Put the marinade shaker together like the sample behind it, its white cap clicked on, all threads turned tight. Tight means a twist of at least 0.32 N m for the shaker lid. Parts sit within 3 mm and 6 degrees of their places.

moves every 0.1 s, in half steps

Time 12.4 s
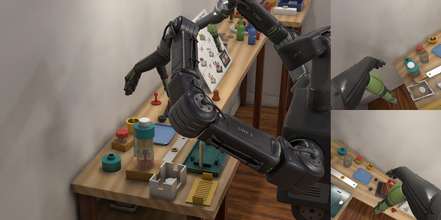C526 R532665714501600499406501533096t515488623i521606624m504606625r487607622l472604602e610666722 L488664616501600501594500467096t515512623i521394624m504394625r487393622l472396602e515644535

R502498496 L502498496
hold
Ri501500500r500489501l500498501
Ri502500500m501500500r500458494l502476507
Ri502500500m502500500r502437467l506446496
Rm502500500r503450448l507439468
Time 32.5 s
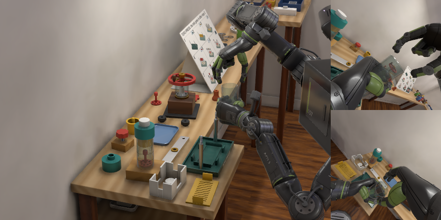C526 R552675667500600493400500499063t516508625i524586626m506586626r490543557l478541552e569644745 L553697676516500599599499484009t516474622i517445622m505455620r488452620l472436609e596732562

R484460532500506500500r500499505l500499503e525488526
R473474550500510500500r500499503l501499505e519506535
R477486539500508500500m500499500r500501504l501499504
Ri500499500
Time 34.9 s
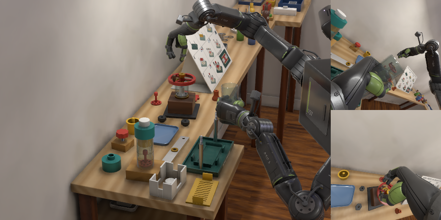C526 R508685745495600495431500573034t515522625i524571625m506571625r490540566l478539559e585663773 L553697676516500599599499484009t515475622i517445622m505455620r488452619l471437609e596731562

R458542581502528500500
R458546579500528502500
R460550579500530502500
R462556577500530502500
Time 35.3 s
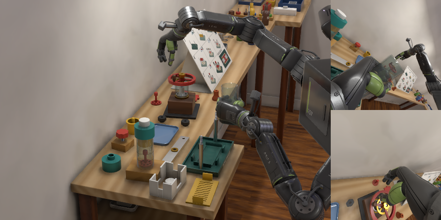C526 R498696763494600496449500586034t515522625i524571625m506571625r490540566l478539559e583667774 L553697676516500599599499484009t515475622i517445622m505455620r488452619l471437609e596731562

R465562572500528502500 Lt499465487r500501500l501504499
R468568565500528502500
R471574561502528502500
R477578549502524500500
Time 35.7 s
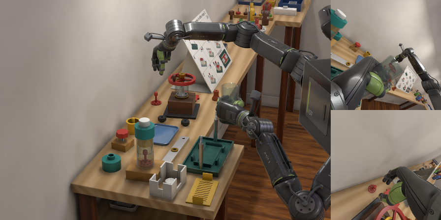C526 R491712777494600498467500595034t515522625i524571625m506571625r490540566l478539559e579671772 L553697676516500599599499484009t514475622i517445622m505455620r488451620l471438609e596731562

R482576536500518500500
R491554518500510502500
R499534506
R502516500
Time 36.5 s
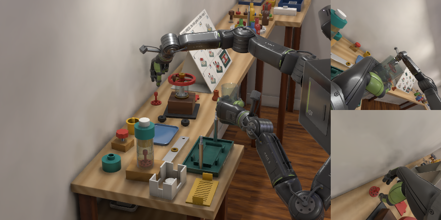C526 R489725781493600499473499596034t515522625i524571625m506571625r490540566l478539559e576676771 L553697676516500599599499484009t514475622i517445622m505455620r488451620l471438609e596731562

hold
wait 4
R503494495
hold
hold
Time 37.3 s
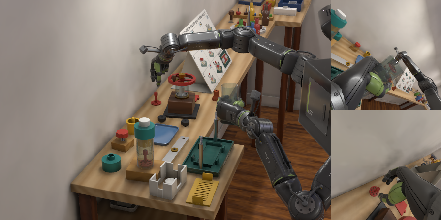C526 R489724781493600499473499596034t515522625i524571625m506571625r490540566l478539559e576676771 L553697676516500599599499484009t514475622i517445622m505455620r488451620l471438609e596731562

hold
R499514504
R496532511
R498542509
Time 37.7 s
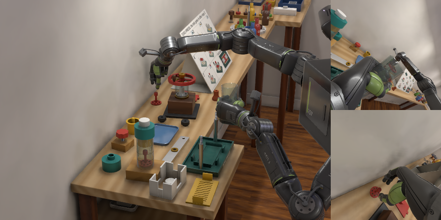C526 R488729783493600499473499596034t515522625i524571625m506571625r490540566l478539559e576677770 L553697676516500599599499484009t514475622i517445622m505455620r488451620l471438609e596731562

R500540502
R502532500
R504522497
R504512497
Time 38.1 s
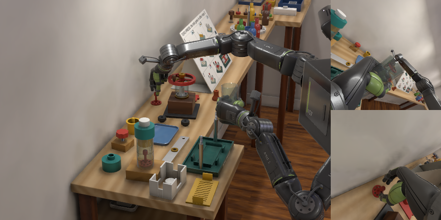C526 R488736783493600499473499596034t515522625i524571625m506571625r490540566l478539559e575680770 L553697676516500599599499484009t514475622i517445622m505455620r488451620l471438609e596731562

hold
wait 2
Rt500506500i500496500m500496500
hold
Rt500506500i500496500m500496500
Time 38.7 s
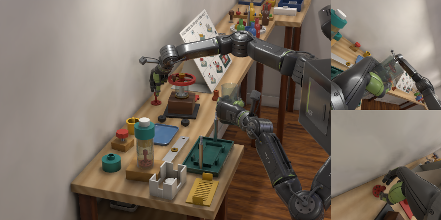C526 R488737783493600499473499596027t515526625i524568625m506568625r490540566l478539559e575680770 L553697676516500599599499484009t514475622i517445622m505455620r488451620l471438609e596731562

Rt500505500i500495500m500496500
Rt500505500m500496500
Rt500504500i500495500m500496500
Rt500505500i500495500m500496500
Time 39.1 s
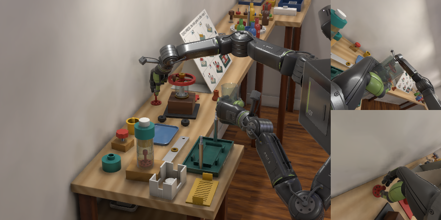C526 R488737783493600499473499596016t515532625i524563625m506563625r490540566l478539559e575680770 L553697676516500599599499484009t514475622i517445622m505455620r488451620l471438609e596731562

Rt500505500i500495500m500496500
Rt500505500i500495500m500495500
Rt500505500i500495500m500495500
Rt499500500m500501500
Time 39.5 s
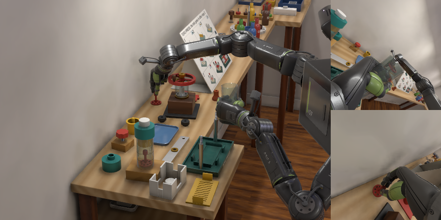C526 R488736783493600499473499596008t516535625i524558626m506559626r490540566l478539559e575680770 L553697676516500599599499484009t514475622i517445622m505455620r488451620l471438609e596731562

Rt500506498i499498499m500498499
Rt500511496i499497498m500496498r500500497l501500498
Rt501512496m500495498
R504494499500496500500t501508497r500500497l501500497
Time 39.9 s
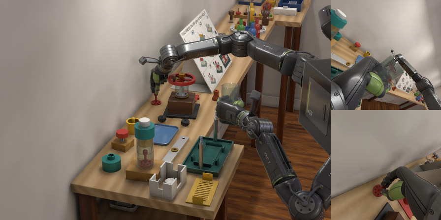C526 R488736783493600499473499596006t515537624i524558625m507560625r490540564l479539558e575680770 L553697676516500599599499484009t514475622i517445622m505455620r488451620l471438609e596731562

R504490499500488500500r500500497 Lt500465488
R502480500500482502500l500500498
R502464498500476502500t500503499r500500497l500500498
R502450489498478502500t500502500m500499500r500500497l500500498
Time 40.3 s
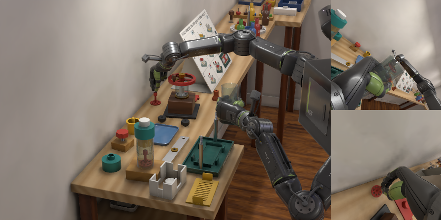C526 R488733783493600498462499592000t516543622i523555624m506555624r491540561l479539555e578679773 L553697676516500599599499484010t514475622i517445622m505455620r488451620l471438609e596731562

R501444471496484503500t500503499i500499500l500501498
R499442453491486506500t499498502i500499501m500498501r499500506l500500505
R500436437482482512500t499498502i500498501m500497501
R505434430476478515500t499499502i500497501m500497501
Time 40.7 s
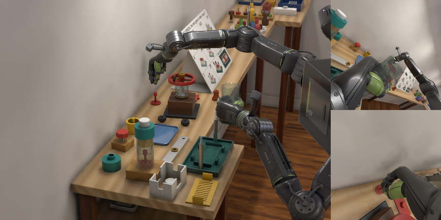C526 R487722775490599492452502588000t515543623i523555625m506554625r490540563l479539557e581677775 L553697676516500599599499484010t514475622i517445622m505455620r488451620l471438609e596731562

R508434425474476515500t500499500i500498500m500501500e523490514
R510444433478478512500t500505498i500497499m500498499e516488509
R507470462t501510497i499496498m499495498r500500497l500500497
Rt501512496i499495498m499494498l501500497
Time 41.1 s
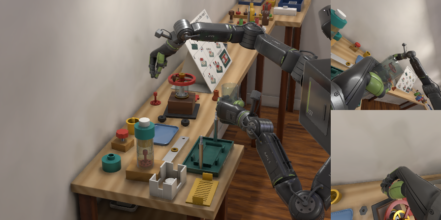C526 R488710760483595473438511578000t515543624i524552625m506552625r490540565l479539559e585675777 L553697676516500599599499484010t514475622i517445622m505455620r488451620l471438609e596731562

Rt500503500i500499500m500498500r500500497
R502498500r500500497l501501498
Rt500502499l500500498
R504498499l500500498
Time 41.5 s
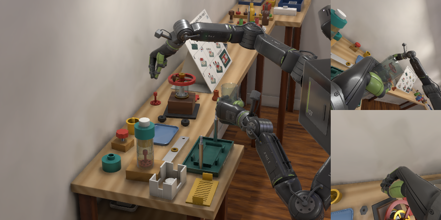C526 R488710760483595473438511578000t515543624i524553626m506552625r490540561l479540555e585675777 L553697676516500599599499484010t514475622i517445622m505455620r488451620l471438609e596731562

R502504510504506497500t500498500i500503500m500503500r500501501l501500500 L504494497505500503500
R498512523507512495500t500487501i502513501m500512500r500500502l500500502 L504492497509500506500
R497520535513518491500t500480500i501517500m500516500 L504490497509500506500
R498526545518524488500i499515500m500515500r500500502 L504492497507500505500
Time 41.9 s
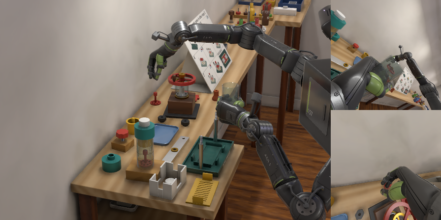C526 R487713765485597479445509583015t515533625i525563626m506562625r490540562l478540556e583675776 L553696676516496599599503484010t514475622i517445622m505455620r488451620l471438609e597733563

R501528549518528486500m500509500r500500502l500500502 L504494499
R502530551517530484500t500496500r500500502
R501528549517528483500r500500502 L504496499500502502500
R502526544515524485500r500500502l501500501 L504498497
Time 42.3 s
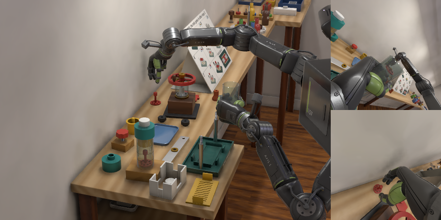C526 R487719776492599493462504592033t515523624i523571626m506571625r490540564l478540558e576674770 L553695676516495599599505484010t514475622i517445622m505455620r488451620l471438609e597734563

R504520532510518490500 L502498498500500500500
R505516517505510495500
R505508507502504498500
R505502503502502498500
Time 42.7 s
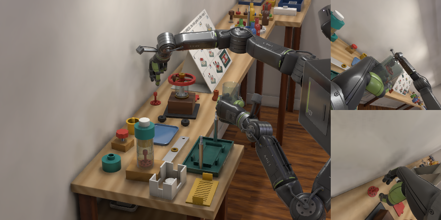C526 R488724782499600499473500596034t515522624i523571626m506571625r490540566l479540559e573675768 L553695676517495598598505483010t514475622i517445622m505455620r488451620l471438609e597734563

R502500500l500499501 L504498497
hold
hold
hold
hold
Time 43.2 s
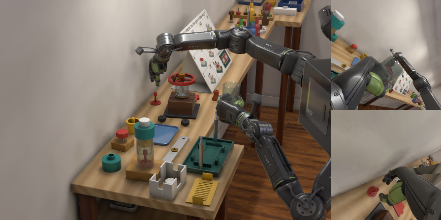C526 R488725783500600500473500596034t515522624i523571626m506571625r490540566l479539560e573675767 L553695676517495598598505483010t514475622i517445622m505455620r488451620l471438609e597734563

R502516500
R500536500
R498546500
R498540498
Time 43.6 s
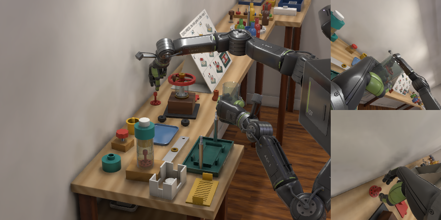C526 R488732783500600500473500596034t515522624i523571626m506571625r490540566l479539560e572678767 L553695676517495598598505483010t514475622i517445622m505455620r488451620l471438609e597734563

R502532498
R504522497
R504510499
hold
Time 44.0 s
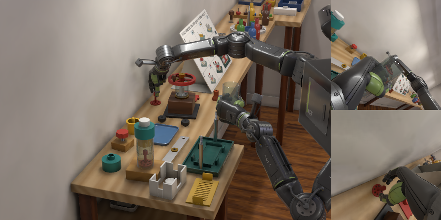C526 R487738783500600500473500596034t515522624i523571626m506571625r490540566l479539560e572680767 L553695676517495598598505483010t514475622i517445622m505455620r488451620l471438609e597734563

hold
hold
Rt500505500i500494500m500495500
hold
Rt500505500i500494500m500495500
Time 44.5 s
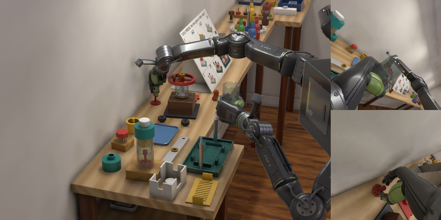C526 R487738783500600500473500596025t515526624i523566626m506567625r490540566l479539560e572680767 L553695676517495598598505483010t514475622i517445622m505455620r488451620l471438609e597734563

Rt500504500i500493500m500495500
Rt500504500i500494500m500495500
Rt500504500i500493500m500495500
Rt500504500i500493500m500495500
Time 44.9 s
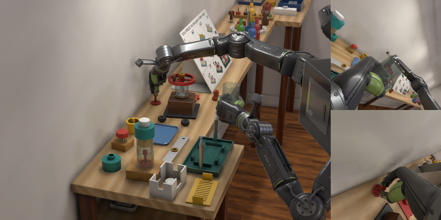C526 R487738783500600500473500596014t515531624i523559626m506561625r490540566l479539560e572680767 L553695676517495598598505483010t514475622i517445622m505455620r488451620l471438609e597734563

Rt500504500i500493499m500495500
Rt500505500i500493499m500495500
Rt500500499i500498499m500494500
Rt500503499i500498499m500499499
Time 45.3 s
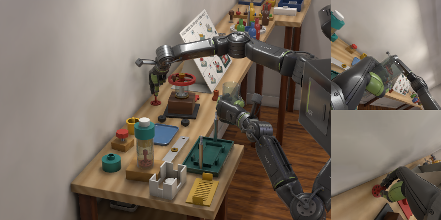C526 R487737783500600500473500596009t515531625i524554626m506556626r490540566l479539560e572680767 L553695676517495598598505483010t514475622i517445622m505455620r488451620l471438609e597734563

Rt501508498i499496499m500498498r500500499l500501499
Rt501512497i499496499m500498498r500500497l501500497
Ri499495498l501500497
R502494498500496500500t501509498m499496498r500500497l501500497
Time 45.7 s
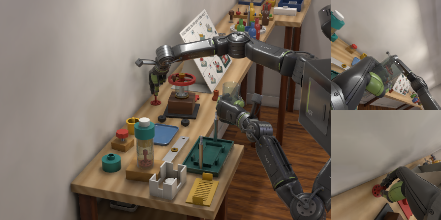C526 R487737783500600500473500596007t515533624i524554626m507557625r490540563l479539557e572680767 L553695676517495598598505483010t514475622i517445622m505455620r488451620l471438609e597734563

R502490498500490500500r500500497l501500497
R504478499500482502500r500500497
R504462499500476502500r500500497l500500498 Lt499466488r500503499
R504450489498478502500
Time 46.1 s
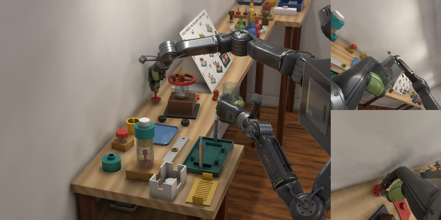C526 R487732783499600500460500591006t515534625i525554625m506557625r490539560l479539554e575679770 L553695676517495598598505483010t514475622i517445622m505455620r488452620l471438609e597734563

R501444471496484503500r500501498l500501498
R501440453491486508500 Lr500501500
R502434436482482512500
R509432429476478515500r500501498l500501499e526482517 Lr501500500
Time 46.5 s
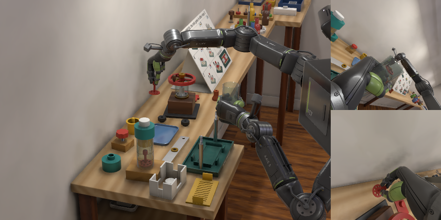C526 R487719771493599490448506585006t515534625i525554625m506557625r490540558l479540553e578676772 L553695676517495598598505483010t514475622i517445622m505455620r487451620l471438609e597734563

R512432424474476515500
R514436424476476513500
R516438422474476511500t501510497i498495498m500495498r499501499l500501499 Lt500466489r500504498
R520442423473476509500 L501498496496500499500
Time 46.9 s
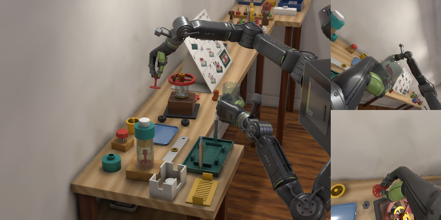C526 R489706754488594469433515573006t515534624i524554625m506557625r490541557l478541551e583674776 L553695676517495598598505483010t514475622i517445622m505455620r488451620l471438609e597734563

R524442422473476507500t502512497i498494498m500494498r499501499 L501498494489500496500
R528442421472476505500t502512496r500502499 L500500490482500491500r501501500
R530446423472476503500 L497502486473500487500
R534448422470474504500m500494497 L497500482467500486500
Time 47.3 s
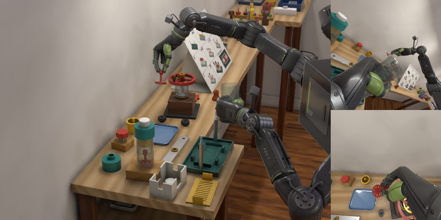C526 R494696739491587452422524558006t515534624i524554626m506557626r490543556l478542551e586673777 L552696675517506598599497483010t514475622i517445622m505455620r488451620l471438609e594726560

R538450422470474502500 L499500482464500484500t500465488r500503498
R542454423471476499500 L497502482464500484500
R544456422471476497500e504494501 L497502484464500484500
R549460424473476497500 L497502484466500484500r500501500
